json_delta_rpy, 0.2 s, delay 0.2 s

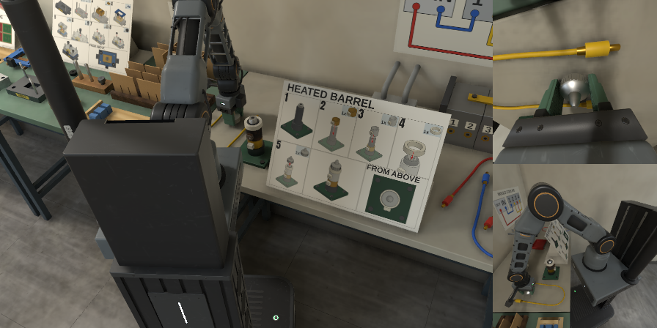R 476 -35 843, 0 0 -100, 92 -40 0, 43. Base. Camera -715 -283 1769, 71 14 -69, 10 -99 -10

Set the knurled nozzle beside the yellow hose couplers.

{"arm": {"grip": 0.70}}
